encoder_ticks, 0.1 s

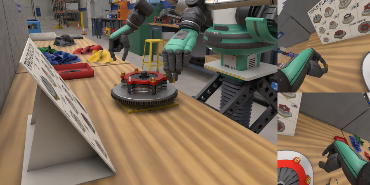R joints 130 34 -120 113 75 -82 111, 509 -124 158, -1 1 -100, 84 -55 -1, 11, tips 15 28 124, 15 66 126, 7 43 74, -10 41 66, -21 39 60. L joints 123 66 -110 130 63 -88 96, 459 239 159, -1 -1 -100, -86 -52 2, 1, tips 15 -35 124, 16 -58 125, 7 -45 62, -11 -43 56, -22 -42 50. Torso joints 230. Base. Camera 796 821 342, -35 -88 -32, -93 37 -1
3527,2437,686,3338,2901,1118,3309,11,15,28,124,15,66,126,7,43,74,-10,41,66,-21,39,60,3442,2795,793,3530,2763,1045,3137,1,15,-35,124,16,-58,125,7,-45,62,-11,-43,56,-22,-42,50,230,0,0,2048

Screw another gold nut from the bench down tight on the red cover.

3550,2581,658,3415,2832,1266,3051,11,15,28,124,15,65,126,7,43,74,-10,41,65,-21,40,59,3405,2566,822,3401,2861,898,3437,0,17,-49,119,19,-44,120,7,-45,62,-11,-43,56,-22,-42,50,230,0,0,2048
